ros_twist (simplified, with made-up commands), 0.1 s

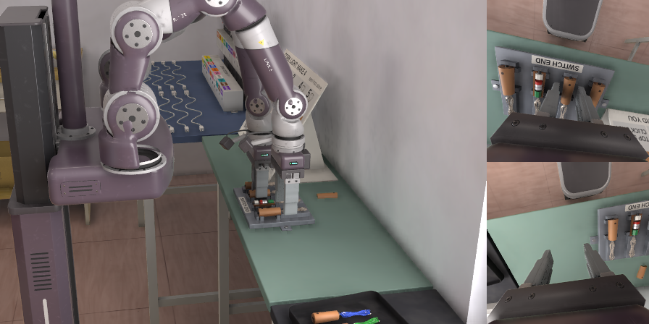R 379 -187 102, 0 0 -100, -2 100 0, 60. L 368 34 40, 0 0 -100, -2 100 0, 33. Base. Camera 35 -1517 722, 17 92 -36, 98 -18 0

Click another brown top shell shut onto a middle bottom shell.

right_twist: {linear: {x: 0.000, y: 0.000, z: 0.000}, angular: {x: 0.00, y: 0.00, z: 0.00}}
right_gripper: {position: 0.060}
left_twist: {linear: {x: -0.002, y: 0.000, z: 0.003}, angular: {x: 0.00, y: 0.00, z: 0.00}}
left_gripper: {position: 0.040}
cmd_vel: {linear: {x: 0.000, y: 0.000}, angular: {z: 0.00}}
